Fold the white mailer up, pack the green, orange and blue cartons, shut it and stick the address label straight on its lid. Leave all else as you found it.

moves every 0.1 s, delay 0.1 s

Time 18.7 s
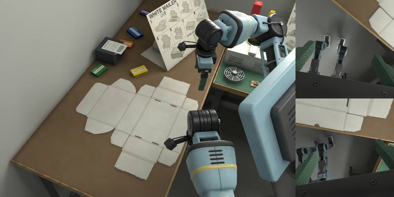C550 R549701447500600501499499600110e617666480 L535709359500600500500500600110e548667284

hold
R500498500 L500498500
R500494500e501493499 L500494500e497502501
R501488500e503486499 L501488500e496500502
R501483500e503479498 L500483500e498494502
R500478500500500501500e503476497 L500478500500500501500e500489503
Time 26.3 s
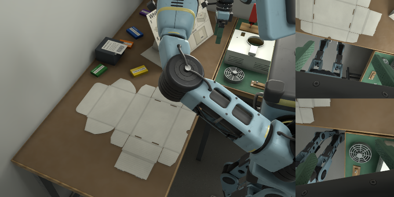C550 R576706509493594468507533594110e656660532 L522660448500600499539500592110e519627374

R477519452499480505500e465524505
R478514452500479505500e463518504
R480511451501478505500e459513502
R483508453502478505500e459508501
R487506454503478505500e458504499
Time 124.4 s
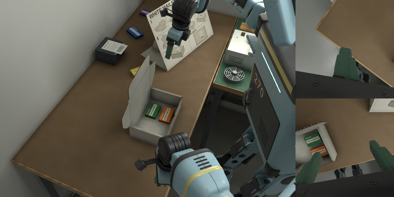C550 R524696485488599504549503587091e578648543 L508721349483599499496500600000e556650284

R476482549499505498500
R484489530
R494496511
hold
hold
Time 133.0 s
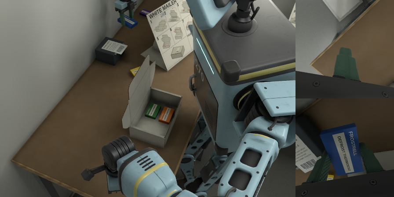C550 R471718563504600496560501580053e543655569 L471722341484599497481500598000e535650292

R480471447501489502500
R479473446501489502500
R478477445501489501500
R478481443501489501500
R478483442501489502500
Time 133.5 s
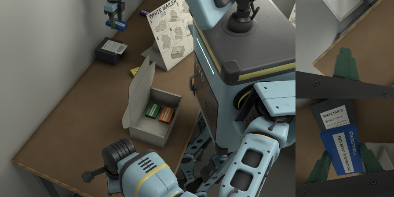C550 R460704537502600499544500590053e530653566 L471722341484599497482500598000e535650292

R478485442501489502500e458489481
R478486442500489502500
R477486442501489502500
R478487442501489502500
R478487441501489502500
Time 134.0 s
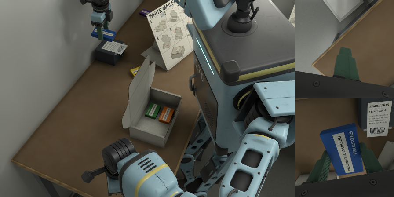C550 R447696502498600501523499597053e503647551 L471722341484599497482500598000e535650292

R478486441501489502500e461487461
R477486441501489502500e463486457
R477486441501489502500e466487453
R480488445501490502500e471490454
R487491465500494502500
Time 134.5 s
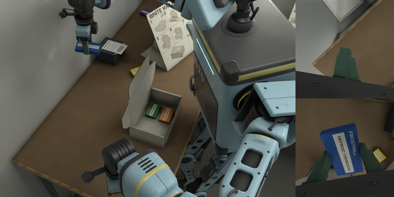C550 R435688471495600503502497600053e483641527 L471722341484599497482500598000e535650292

hold
R500500501
hold
hold
hold
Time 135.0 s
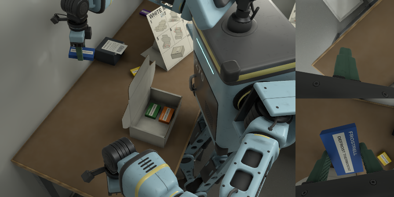C550 R433687465493600502499498600053e482640525 L471721342484599497482500598000e535650292

L500501499
L501501499
hold
hold
hold
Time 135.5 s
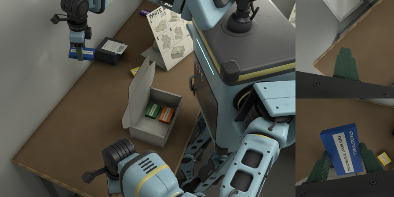C550 R433687465493600502499498600053e482640525 L471722341484599497482500598000e536650291

B497501497
B490505487
R501499500 B480512473
B470518459
B461524448
B455528438
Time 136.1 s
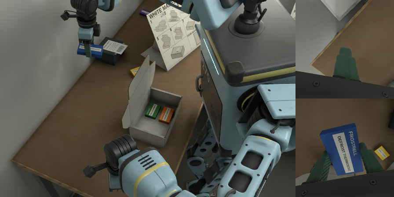C550 R444687472494600503507498600053e498640528 L473722346484599498489500599000e534650291

B450532431
L500500499 B447534426
B445535425
B447534426
B450532431
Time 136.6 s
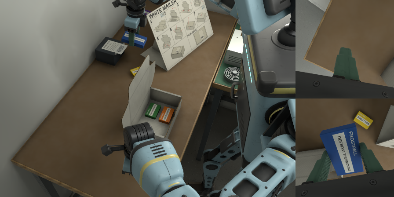C550 R495687490494600504534498594053e568640527 L487722360484599503517500599000e529650291

B455528438
B462523448
B471518459
B480512472
B490506486
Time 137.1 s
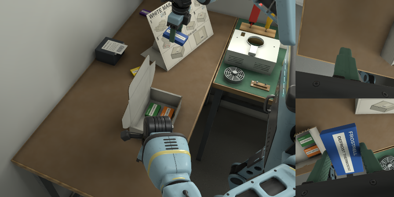C550 R532687493495600506552498585053e606640517 L498722368484599506536500593000e526650292

hold
hold
hold
hold
hold
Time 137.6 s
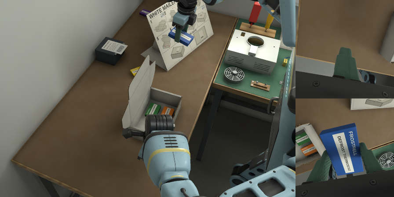C550 R533687494496600506554497584053e607640517 L498722369485599506538500593000e526650292

R498517482499496499500 B500500500
R494535465498491498500
R491540455497490497500
R489533452497492498500
R487526448498495499500e470509478
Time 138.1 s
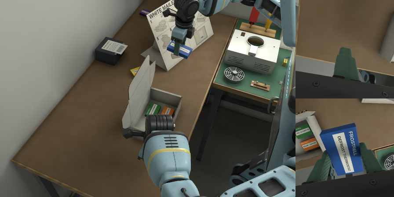C550 R531700479499600502544499590053e598647512 L498722369485599506538500593000e526650292

R484521447499497500500e468506474
R482518446499498500500e467507470
R482518446499498499500e467510467
R481517447500498500500e469510463
R480519447500498500500e471511460
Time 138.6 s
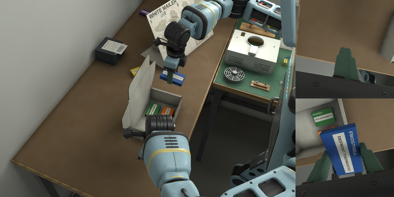C550 R522711450500600500539499592053e580652495 L499722369485599506538500593000e526651292

R477522451e473512457
R475527454499499500500e475517454
R471529457e478519450
R472528462e483518449
R483519477
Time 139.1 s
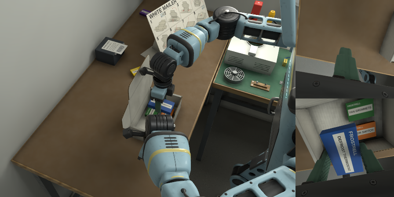C550 R509725425501600500537500593053e568660468 L499722369485599506538500593000e526651292

hold
R499501502
hold
R499503501
R499521500
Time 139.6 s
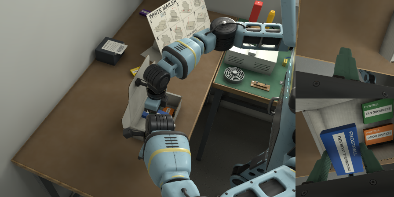C550 R506728421500600500537500593053e567662465 L499722369484599506538500593000e526650292

R500540500
R500550500
R499548500
R500536500e502517490
R500520500
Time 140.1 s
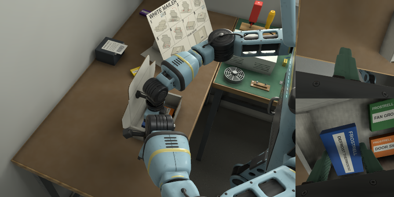C550 R506748421500600500536500593053e568673461 L499722369485599506538500593000e526650292

R499507500
R500503500
hold
hold
hold
